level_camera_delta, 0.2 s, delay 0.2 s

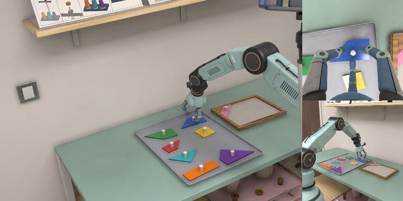R 121 915 1657, -12 93 35, 97 19 -16, 39, tips 0 -27 146, 24 14 146, -24 14 146. Base. Camera 965, -4 45 89, 100 9 0

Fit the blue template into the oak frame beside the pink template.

R501518501500500500487t500507500i495497500m506497500
